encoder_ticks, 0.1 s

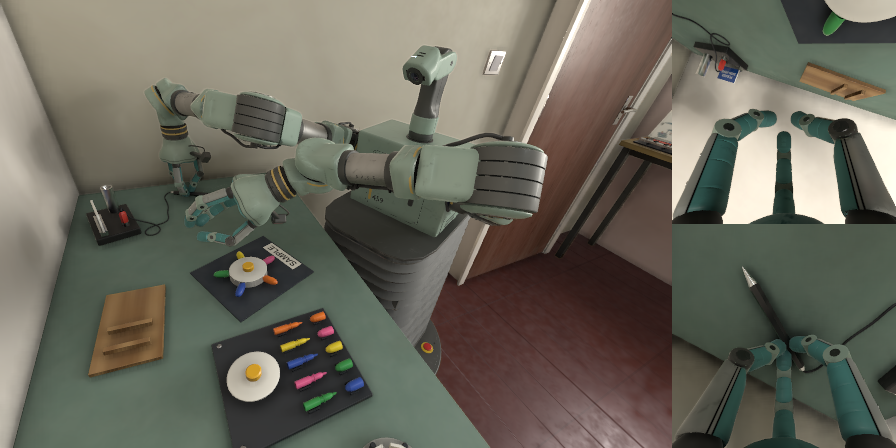R joints 113 -8 97 99 35 102 77, 416 -466 866, -2 2 -100, 96 -28 -3, 4, tips 0 -6 147, 13 8 147, -7 4 147. L joints 120 11 -106 105 -140 52 -149, 563 -146 978, 66 -56 -50, 9 72 -69, 20, tips 0 18 146, 16 -9 146, -15 -9 147. Torso joints 158. Base. Camera 796 309 1324, -68 -47 -57, -62 78 10
3337,1955,3150,3169,2445,3210,2924,4,0,-6,147,13,8,147,-7,4,147,3415,2171,845,3244,456,2637,355,20,0,18,146,16,-9,146,-15,-9,147,158,0,0,2048

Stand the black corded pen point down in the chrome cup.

3384,1952,3145,3156,2415,3217,2929,0,0,1,144,5,3,143,0,0,143,3416,2171,845,3245,456,2637,355,21,0,18,146,16,-9,146,-16,-8,147,157,0,0,2048
